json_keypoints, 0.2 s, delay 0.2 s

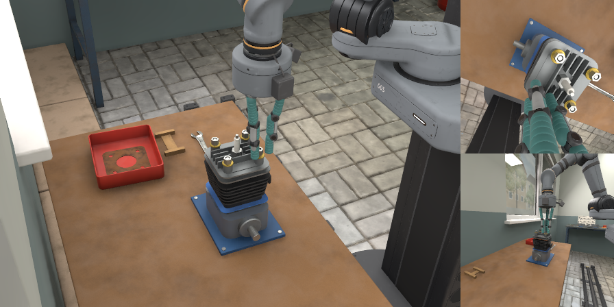R 478 52 197, 0 -1 -100, 94 -35 0, 21. Base. Camera 863 844 852, -30 -74 -61, -92 38 0
{"arm": {"points": [478.5, 52.4, 316.9, 458.8, 58.9, 197.0, 497.0, 44.6, 196.9]}, "base": [0.0, 0.0, 0.000]}

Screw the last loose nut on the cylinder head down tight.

{"arm": {"points": [478.5, 52.4, 317.0, 460.0, 41.7, 197.2, 495.8, 61.5, 196.9]}}
